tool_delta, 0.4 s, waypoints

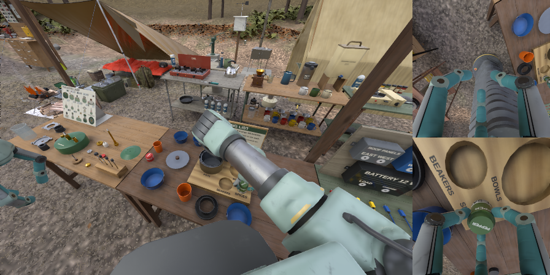R 201 680 373, 0 100 0, 94 0 35, 44, tips 0 -30 145, 26 14 145, -26 15 146. L -402 294 149, 0 100 0, 26 0 96, 40, tips 0 28 147, 24 -14 147, -24 -14 147. Base. Head -15 42. Camera 758, 0 67 74, 100 0 0

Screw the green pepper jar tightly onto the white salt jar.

R500500500500500501503t500497500i502501500m498501500 L500501500500500500501t500500500i500499501m500500500 B500500500
